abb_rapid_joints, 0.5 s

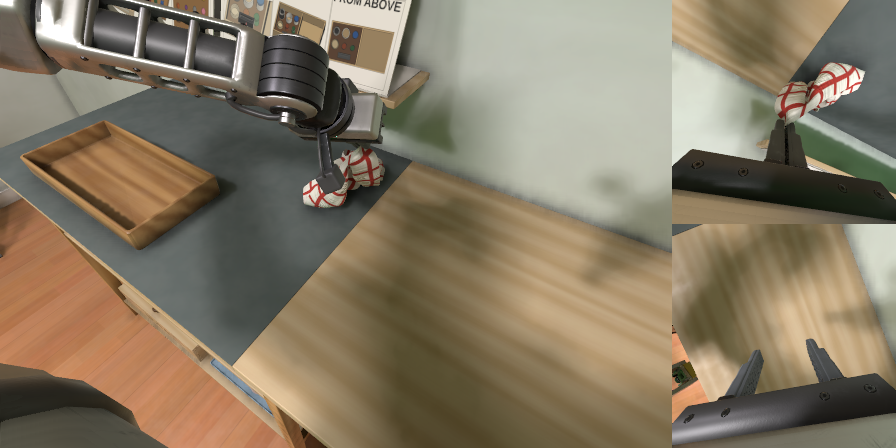R joints 107 67 -98 119 -81 73 -18, 418 -218 1011, 22 26 -94, 93 -36 11, 60. L joints 109 51 -114 119 -130 57 -90, 531 176 999, 71 -10 -69, -4 98 -18, 2. Torso joints 396. Base. Head 24 46. Camera 114 32 1270, 63 28 -72, 41 -91 0
T_ROB_R: MoveAbsJ [106.8,66.6,-97.9,118.9,-81.1,73.5,-17.8], vmax, fine, tool0;
T_ROB_R: g_MoveTo 60.3;
T_ROB_L: MoveAbsJ [109.2,50.7,-114.1,118.5,-129.6,56.8,-89.6], vmax, fine, tool0;
T_ROB_L: g_MoveTo 1.9;
Set_torso [395.9];
Set_base [0.0,0.0,0.0];
Set_head [23.9,46.0];

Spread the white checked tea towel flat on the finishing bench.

T_ROB_R: MoveAbsJ [106.9,66.6,-97.8,119.0,-81.1,73.5,-17.8], vmax, fine, tool0;
T_ROB_L: MoveAbsJ [120.0,55.7,-105.3,126.4,-114.7,67.3,-87.2], vmax, fine, tool0;
T_ROB_L: g_MoveTo 2.9;
Set_base [-0.1,0.0,0.0];
Set_head [23.8,46.1];
